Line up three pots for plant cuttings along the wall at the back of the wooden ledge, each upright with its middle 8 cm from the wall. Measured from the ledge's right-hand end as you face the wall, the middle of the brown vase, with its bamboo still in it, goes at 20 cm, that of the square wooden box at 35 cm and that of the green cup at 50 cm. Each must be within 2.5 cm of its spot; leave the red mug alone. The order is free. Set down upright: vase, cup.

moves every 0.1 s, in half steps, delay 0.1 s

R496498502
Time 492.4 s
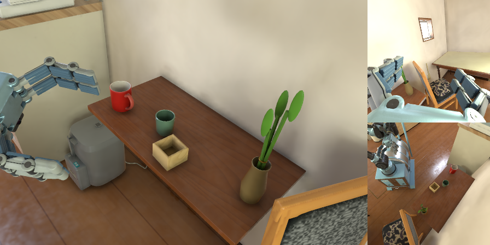C540 R468566323599507486484540410120

R501504506502500502500
R509512509508500503500
R522526516519500508500
R535542524528498513500
R548558533538500518500
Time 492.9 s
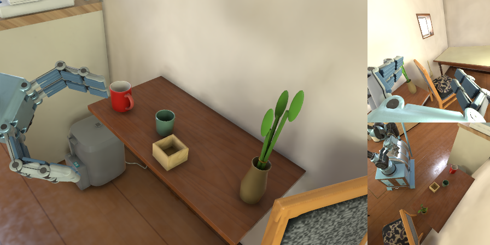C540 R473572326598514487482551416120

R557568538549500523500
R561570541555502524500
R559570540557506524500
R559568540557508522500
R557566538557508522500
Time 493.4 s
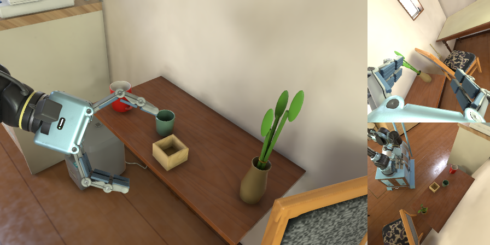C540 R490592336593537495466580450120

R554564536555510522500
R552562536555512522492
R550560537555514520500
R550558535557516520500
R550558535557518520500
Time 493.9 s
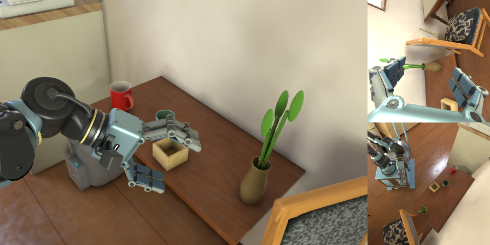C540 R506609345585552507447585500112

R550556533554518518500
R550556533554520516500
R548554533554520516500
R548554533554520516500
R548552531554522516500
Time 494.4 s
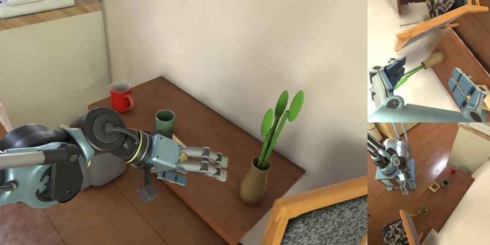C540 R520625353579558521441563551112

R548552531554522516500
R546552531552522516500
R544548531552522514500
R544546529550522513500
R537540524541518509500
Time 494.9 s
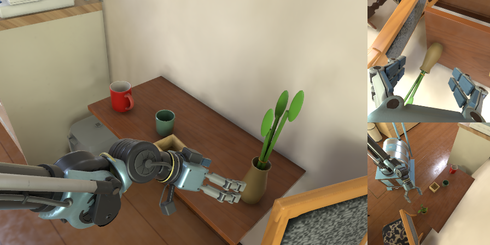C540 R533639360577554533450521584112

R529532521533514508500
R520520514525510507500
R511512511515506504500
R503504508506504501500
R500500504
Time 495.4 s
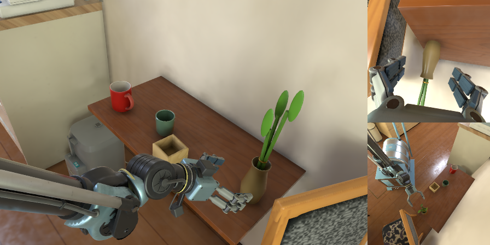C540 R538645364578551537457500590112

hold
hold
R496498502
hold
hold
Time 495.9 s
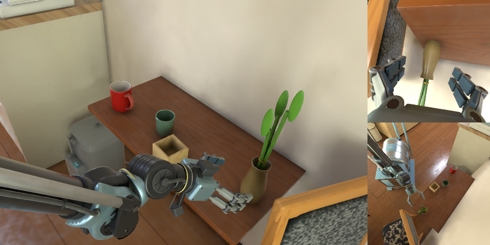C540 R538645363578551537458500591112

R496496504
R494496505
hold
hold
hold
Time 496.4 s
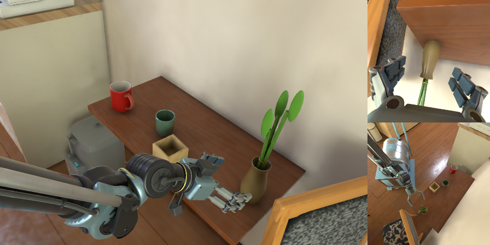C540 R538645364578551536458500591112

R505508511
R513520523
R530532531
R544534533
R554538534
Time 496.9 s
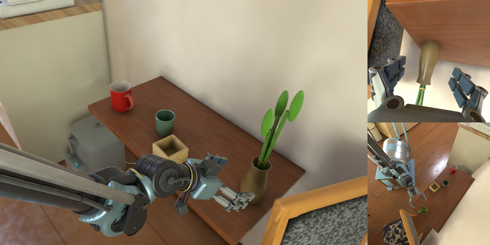C540 R544652369578551537457500590112

R554536530
R547530525
R539524522500500500473
R526516515
R515508510
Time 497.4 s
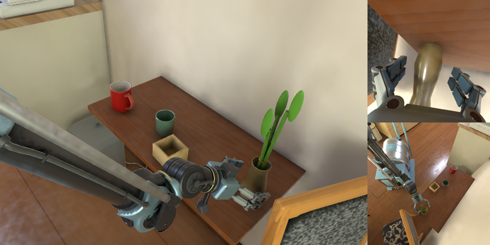C540 R557660375578551537457500590091

hold
hold
R498498502500500500460
R498498502500500500460
R498498502500500500460
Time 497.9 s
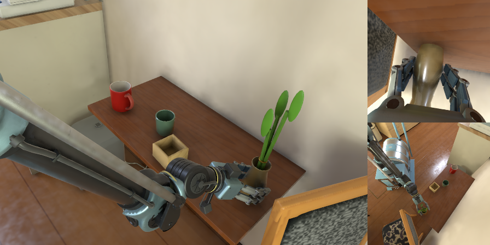C540 R558660376578551537457500590068

R496498502500500500490
R496498502500500500490
R498498502500500500490
R498498502
hold
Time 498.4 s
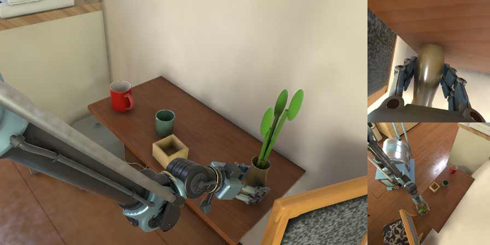C540 R557660376578551537457500590068

hold
hold
hold
hold
hold
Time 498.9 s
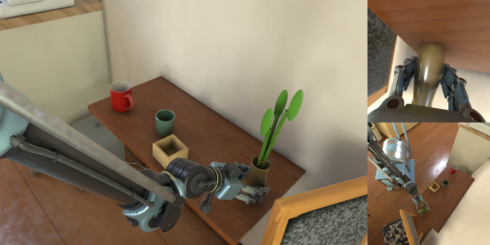C540 R557660376578551537457500590068

hold
hold
R500486502
R499476506
R499466526500498500500
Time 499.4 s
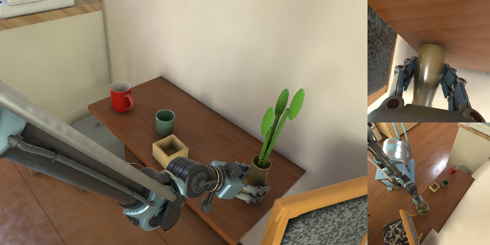C540 R558658376578551537457500590068

R500462550500496498500
R502472576500494498500
R502486594500490498500
R506496604500486500500
R503496602502486500500
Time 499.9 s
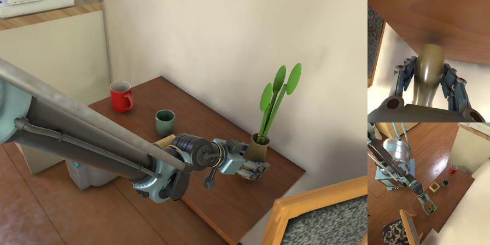C540 R559653396575551542451501587068

R501496602502486500500
R503496600500486498500
R502498588500488498500
R502498572502492500500
R501498548
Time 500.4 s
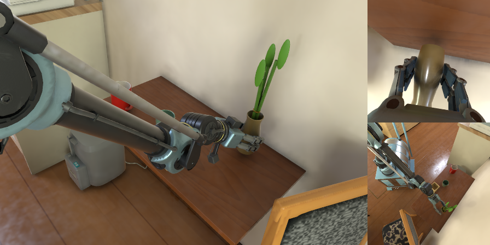C540 R561654420570551549442500582068

R499500530
R498498514500498498500
hold
hold
R498498500
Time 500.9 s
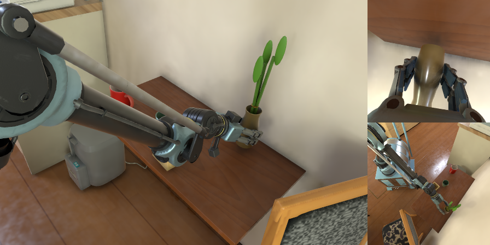C540 R561654424570551550441500581068

hold
hold
R498506500
R498516500
R498522500
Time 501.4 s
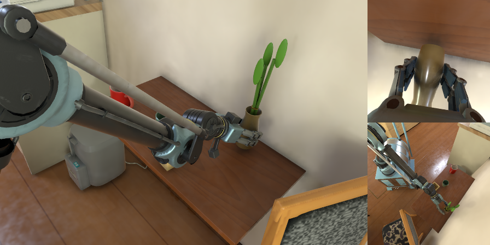C540 R561656424570550550441500581068

R498522500
R498516500
R498510502500500500534
hold
hold
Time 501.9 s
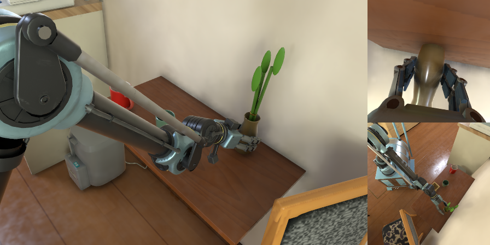C540 R561660424570550551441500581084

hold
hold
hold
hold
hold
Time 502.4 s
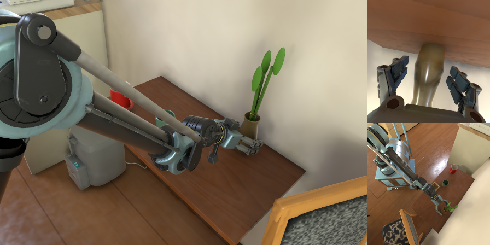C540 R561660424570550551441500581102

R489492495
R476482487
R454468471
R439458461498500502500
R429452456495500507500
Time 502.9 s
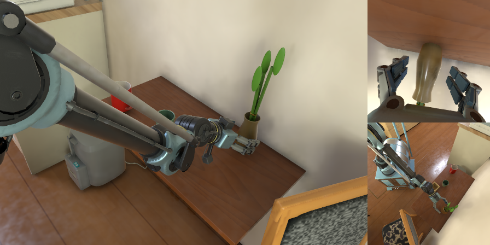C540 R553655418570551550441500581102

R425456456491498511500
R415464461486498518500
R408474470482498522518
R403484481481498524500
R398492487481498524500
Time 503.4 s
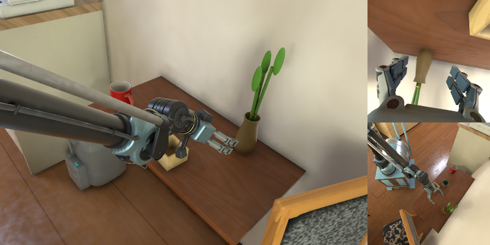C540 R530646408559568544440501580116

R396496489481498526500
R396498491479496529500
R397498493479496527500
R399498493483498524500
R409506496486498520500
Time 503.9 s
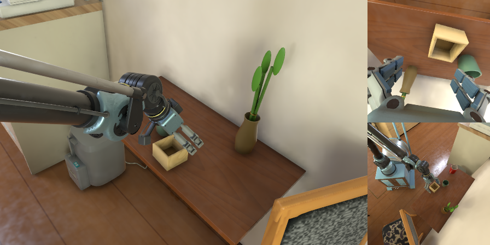C540 R502646405541586531439500579120

R425514498488498515500
R454518503491498511500
R481518506
R495514509498498504500
hold
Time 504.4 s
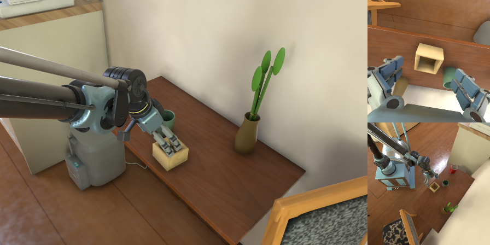C540 R492650405534590526438500578120

R498498502
hold
R498500502
R505512506
R509526511
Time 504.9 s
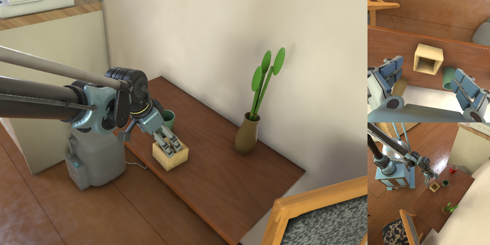C540 R492651405533591526438500578120

R516542516500502500500
R520552518500502500491
R520550518
R516542514498500500478
R509528511
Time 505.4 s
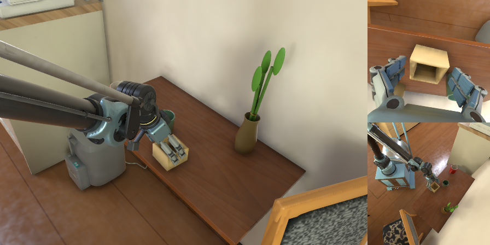C540 R497664409533591526438500579102

R505516508
R500506504
hold
hold
R498498502500500500460
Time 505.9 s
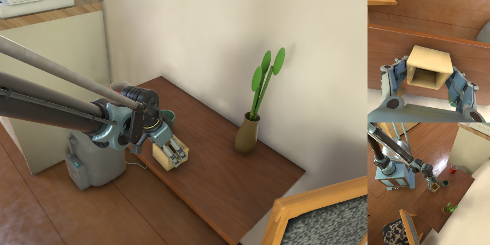C540 R498666410533591526438500579096

R498498502500500500460
R498498502500500500460
R498498500500500500460
R498498500500500500490
R498498502500500500490
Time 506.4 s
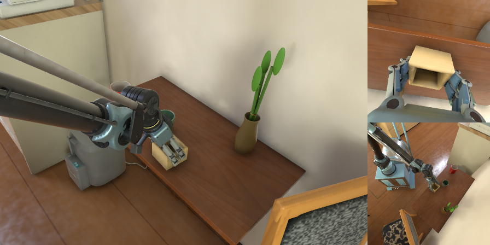C540 R498666410533591526438500579081

R498498502500500498490
hold
R498498502500500500500
R498498502
hold
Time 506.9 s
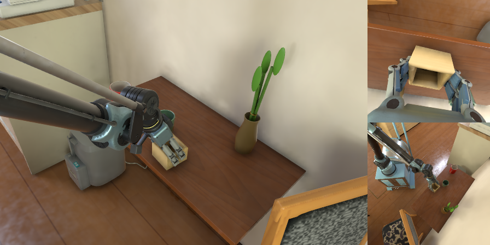C540 R498666410533591526438500579081

hold
R498488502
R502476504
R523466509
R550466517500498500500
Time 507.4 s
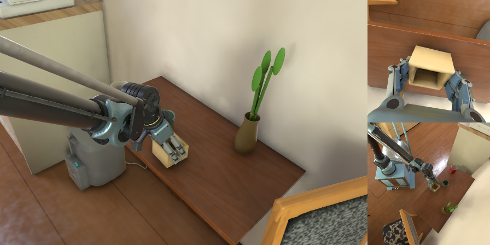C540 R501662410533591526438500579081

R573478526
R590490534500496498500
R592496546500496498500
R585496557502496498500
R569496573502496498500
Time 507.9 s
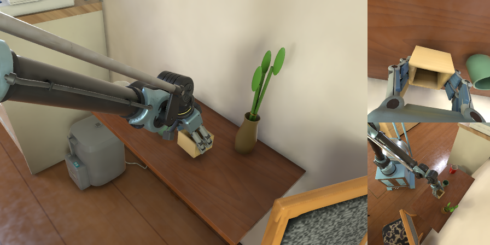C540 R523659421532591527435500576081

R554498587500496498500
R539498596500496498500
R525500600502496498500
R516500589502496498500
R512500573
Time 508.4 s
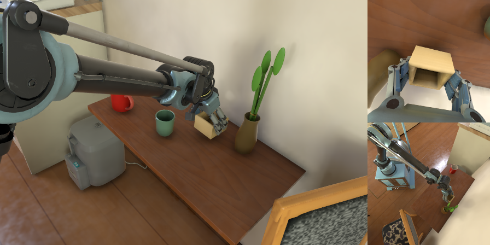C540 R534659444531591528433501574081

R508500551502498500500
R506502532
R502500514
hold
R496498502
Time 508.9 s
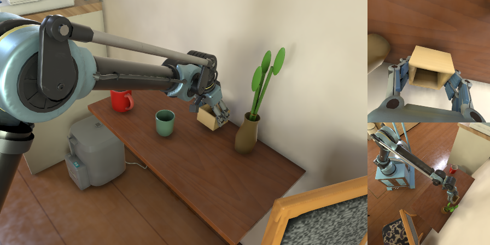C540 R536660452531591529432500573081

hold
hold
hold
R498508502
R498518502
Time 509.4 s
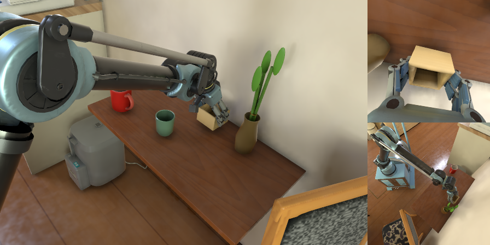C540 R536661452531591529432500573081

R498524502
R498522502
R498518502
R498510502498500500530
R498504502
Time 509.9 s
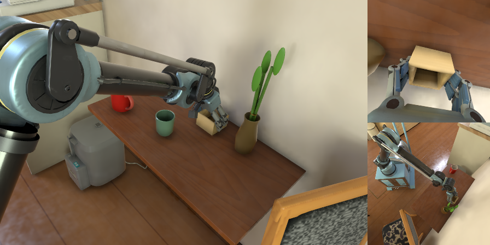C540 R536666452531591529432500573084

hold
hold
hold
hold
R494486497
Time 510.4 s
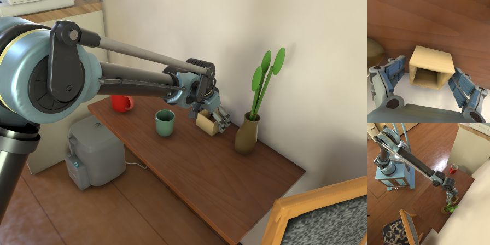C540 R536666452531591528432500573112

R489470493
R478446484
R470432479500498500500
R453428473502494500500
R438440471502492498500
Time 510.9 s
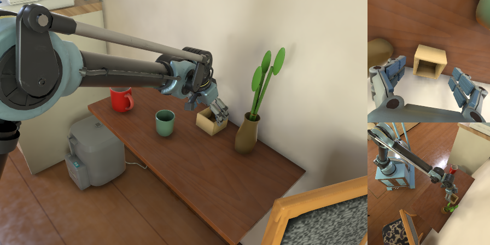C540 R530652447530591529431500572112

R424458470502490498500
R414474471500490498500
R408484472500490500500
R406486470500488500500
R408488472502488500500
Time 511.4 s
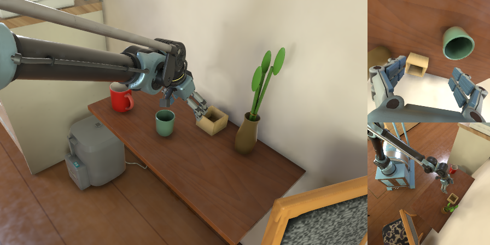C540 R507645439529590533424500565112

R411490474502490500500
R417498477500492500500
R430504484498492500500
R457512497
R482516504
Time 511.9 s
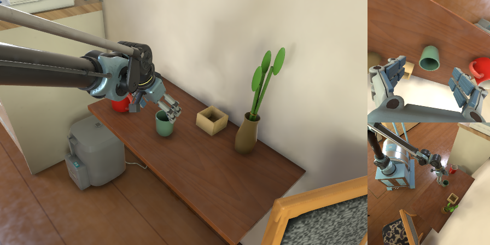C540 R488645433527589536419501559112

R497512506
R498504502
hold
hold
R503512508
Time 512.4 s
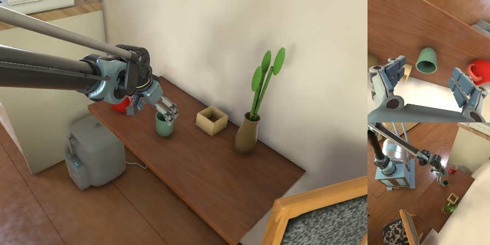C540 R487647434527589536419500559112

R508528515
R515546523
R517554524500500500485
R515554525
R510544521500500500471
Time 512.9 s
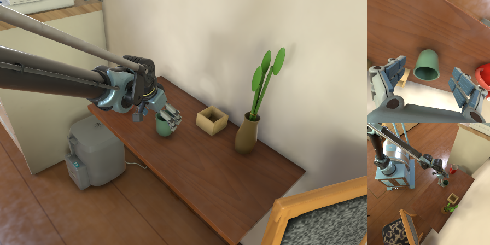C540 R491659439526589536419500559103

R508528513
R505516509
R500506504
hold
hold
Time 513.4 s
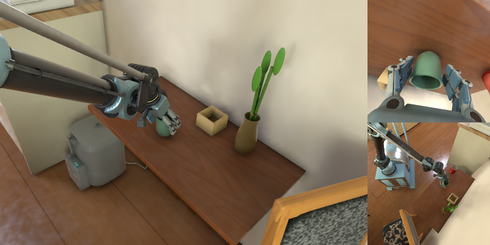C540 R493663441526589536419500559083

R498498502500500500460
R498500502500500500460
R498500502500500500460
R498498502500500498460
R498498502500500498490
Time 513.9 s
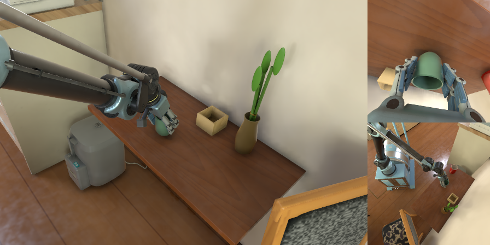C540 R493663441527589536419500559065

R498498502500500500490
R498500502500500500490
hold
hold
hold
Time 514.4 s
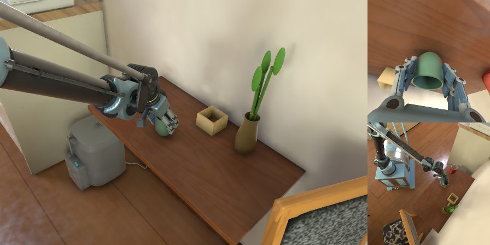C540 R493663441527589536419500559065

hold
R498486502
R501474506
R509466527
R522466554
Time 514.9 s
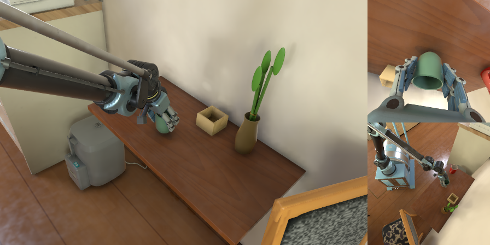C540 R494659443527589536419500559065

R535478581
R543490596
R546498604502498500500
R543498600
R538500588
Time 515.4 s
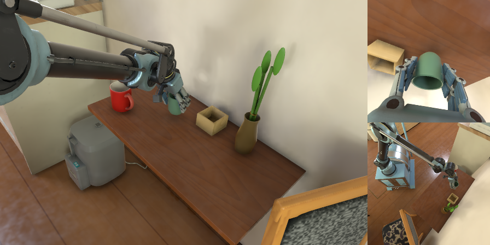C540 R505656467526590536419500558065

R530500573
R522502550
R511502529
R506500513
hold
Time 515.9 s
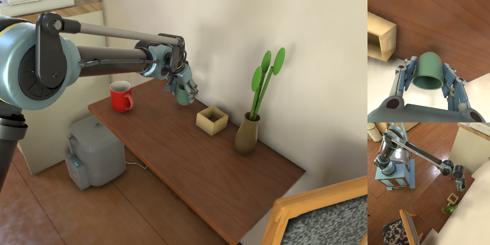C540 R511657479526589537419500558065

hold
hold
R496508500
R496518500
R498524500
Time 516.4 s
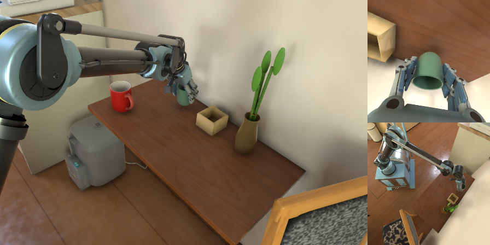C540 R511659479526589537419500558065

R498524500
R498518502
R498510502498500500533
R498504502
hold
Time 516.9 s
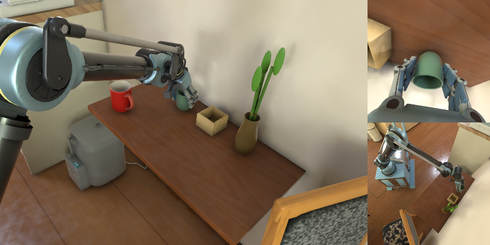C540 R511663479526589536419500558087

hold
hold
hold
R496486496
R491470489
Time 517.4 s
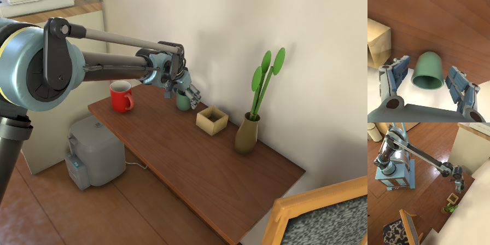C540 R510663479526589536419500558099

R481446478
R474430469500500500521
R466420462
R461420460
R461430460
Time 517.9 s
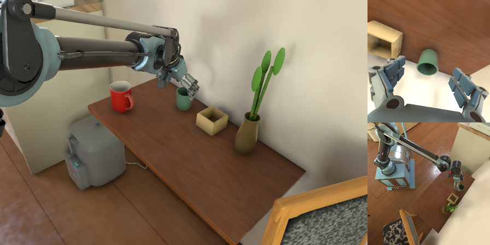C540 R503644470526589536419500558120

R464444464
R473464475
R482478486
R491490495
hold
